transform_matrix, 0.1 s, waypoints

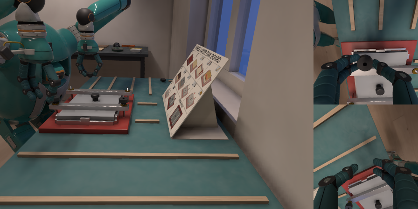R 469 -378 984, 0 -1 -100, -100 5 0, 32, tips 0 -25 145, 12 24 146, -12 24 146. L 324 21 946, 1 1 -100, 95 31 1, 25, tips 0 21 144, 12 -21 146, -12 -21 146. Base. Camera 927 -777 1178, -31 88 -36, 94 34 4
right matrix: -0.046 -0.999 0.001 0.469 -0.999 0.046 -0.011 -0.378 0.011 -0.002 -1.000 0.984; gripper: 0.032; thumb: 0.000 -0.025 0.145; index: 0.012 0.024 0.146; middle: -0.012 0.024 0.146
left matrix: -0.308 0.951 0.008 0.324 0.951 0.308 0.009 0.021 0.006 0.010 -1.000 0.946; gripper: 0.025; thumb: 0.000 0.021 0.144; index: 0.012 -0.021 0.146; middle: -0.012 -0.021 0.146
base: 0.000 0.000 0.000

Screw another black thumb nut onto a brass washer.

right matrix: -0.046 -0.999 0.001 0.468 -0.999 0.046 -0.011 -0.378 0.011 -0.002 -1.000 0.983; gripper: 0.031; thumb: 0.000 -0.025 0.146
left matrix: -0.537 0.844 0.007 0.291 0.844 0.537 0.001 -0.049 -0.003 0.006 -1.000 0.936; gripper: 0.010; thumb: 0.000 -0.004 0.133; index: 0.012 -0.001 0.138; middle: -0.012 0.001 0.138
